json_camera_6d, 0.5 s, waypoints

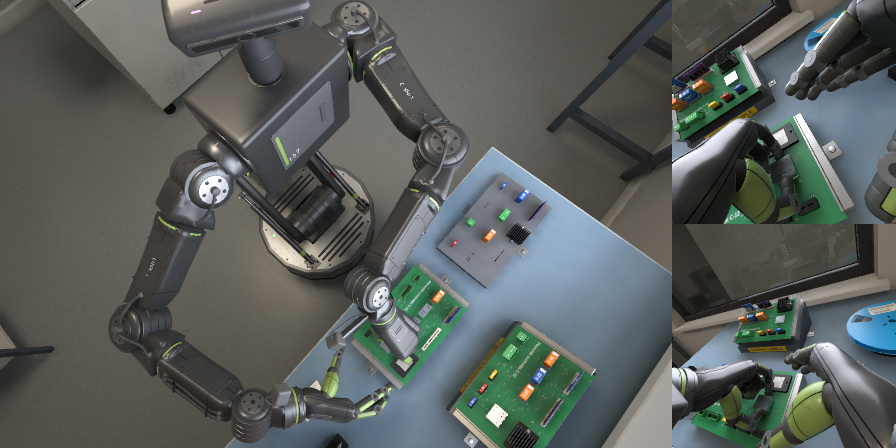R 54 285 684, 58 -48 65, 76 61 -23, 96, tips 15 -12 123, 21 106 124, 4 106 125, -13 107 122, -28 104 102. L 114 262 761, -4 37 93, -74 -63 22, 12, tips 18 -28 106, 18 -65 108, 7 -45 64, -10 -42 58, -22 -41 52. Base. Camera 842, -6 -28 -96
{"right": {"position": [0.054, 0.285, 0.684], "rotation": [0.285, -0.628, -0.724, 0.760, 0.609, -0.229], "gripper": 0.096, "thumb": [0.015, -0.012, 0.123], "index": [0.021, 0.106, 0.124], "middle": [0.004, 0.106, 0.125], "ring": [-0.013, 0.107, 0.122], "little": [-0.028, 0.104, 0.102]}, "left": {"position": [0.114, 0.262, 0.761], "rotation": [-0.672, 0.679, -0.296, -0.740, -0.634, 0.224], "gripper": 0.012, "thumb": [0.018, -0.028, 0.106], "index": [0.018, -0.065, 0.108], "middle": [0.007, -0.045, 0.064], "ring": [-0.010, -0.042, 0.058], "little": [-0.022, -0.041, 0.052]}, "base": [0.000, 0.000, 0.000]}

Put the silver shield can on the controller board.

{"right": {"position": [0.054, 0.286, 0.684], "rotation": [0.291, -0.623, -0.726, 0.758, 0.613, -0.222], "gripper": 0.096, "thumb": [0.015, -0.012, 0.123], "index": [0.021, 0.106, 0.124], "middle": [0.004, 0.106, 0.125], "ring": [-0.013, 0.107, 0.122], "little": [-0.028, 0.104, 0.102]}, "left": {"position": [0.115, 0.262, 0.764], "rotation": [-0.673, 0.678, -0.296, -0.739, -0.635, 0.228], "gripper": 0.000, "thumb": [0.017, -0.030, 0.105], "index": [0.019, -0.060, 0.106], "middle": [0.007, -0.045, 0.064], "ring": [-0.010, -0.041, 0.058], "little": [-0.021, -0.041, 0.052]}, "base": [0.000, 0.000, 0.000]}
